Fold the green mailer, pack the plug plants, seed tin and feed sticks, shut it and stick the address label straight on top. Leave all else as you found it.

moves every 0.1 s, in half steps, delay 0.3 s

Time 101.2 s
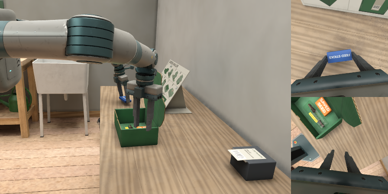C517 R501599469500600500585500447045e468511393 L473626642518598510548500412099e381532652

L521448366500510500500
L522456361500510500500
L522456359500510500500
L522458359500510500500
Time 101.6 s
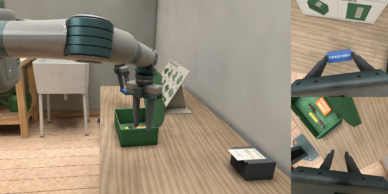C517 R501599469500600500585500447045e468511393 L475610628519598509545500411099e384526652

L522458361500510500500e588482453
L525462361500510500500e591486447
L528468361499510501500e597488437
L533484361499510501500e598500429
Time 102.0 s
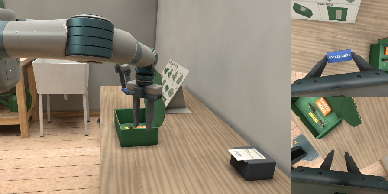C517 R501599469500600500585500447045e468511393 L479603605520598509540500408099e395525647

L541496362499510501500e602504419
Re502500504 L548510363499510499500
L551516365499510499500
L551520365499510499500
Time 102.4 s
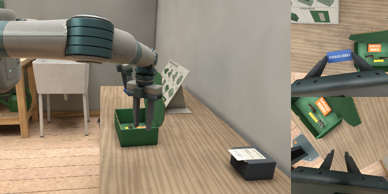C517 R501599469500600500585500447045e468511393 L484598582519598508535500406099e410523637

L549522367500510500500
L551522365500508500500
L549522370500508497500
L543518386500508497500
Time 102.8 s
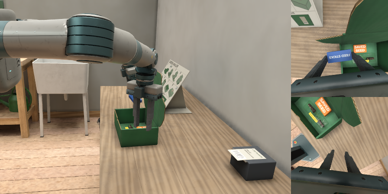C517 R501599469500600500585500447045e468510393 L492600560520598506529500404099e426524622

L535514410
L521506444499504499500
hold
hold
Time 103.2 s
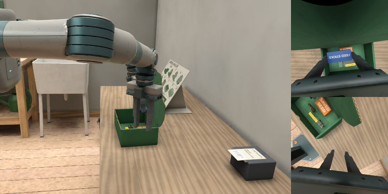C517 R501599469500600500585500447045e468510393 L500604540520598506525500403099e439528604

hold
hold
hold
hold
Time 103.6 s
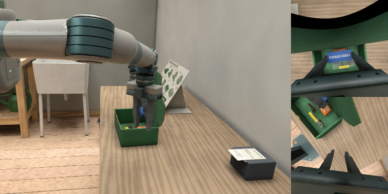C517 R501599469500600500585500447045e468510393 L503606531520598505523500403099e442528598

hold
L497498503
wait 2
L497498503
hold
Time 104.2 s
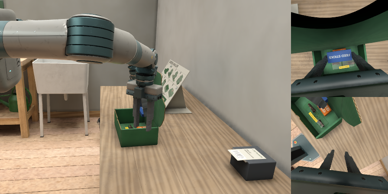C517 R501599469500600500585500447045e468510393 L503606531520598505523500403099e442529598

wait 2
L497518500
L497542500
L496570502
L497582503
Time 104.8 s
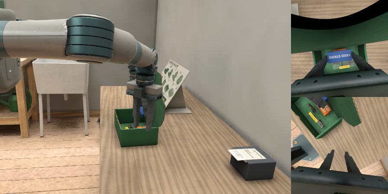C517 R501599469500600500585500447045e468510393 L503606531520598504523500403099e442529598

L497580503501500499500
L497570500
L496554502
L497538500500500500500
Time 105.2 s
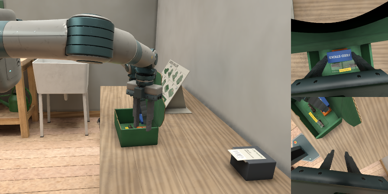C517 R501599469500600500585500447045e468510393 L503617532520598505523500403099e442534597

L497522500
L497510500500500500513
hold
hold
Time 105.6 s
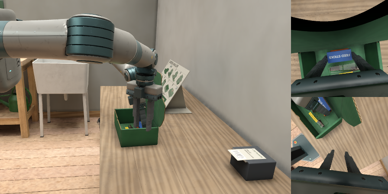C517 R501599469500600500585500447045e468510393 L503626532520598505523500403099e441540596

hold
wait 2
L499472501
L499442501
L496402504500498500500
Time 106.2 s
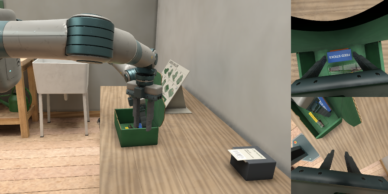C517 R501599469500600500585500447045e468510393 L503627532520598505523500403112e441541596

L488380511499492501497
L473374530497480503500
L459386549496468504497
L447406565495460503500
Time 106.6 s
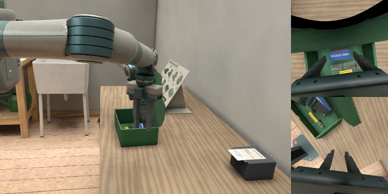C517 R501599469500600500585500447045e468510393 L503620532520598505523500403112e441537597

L440422573495454503497
L438430576493452505500
R499496501501500499500 L438436576495450506497
R503492503506494500500 L439436574495450506500
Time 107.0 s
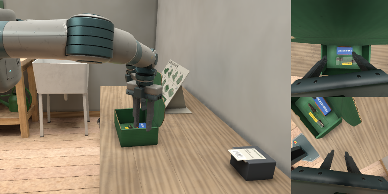C517 R501599469500600500585500447045e468511393 L497599540518598506540498409103e439526605

R509486505510488498500 L439436574495450506497
R517476508517478496500 L437436573495450506500
R522468512522472496500 L438436576493452505497
R526464513525466496500 L437436573493452505500
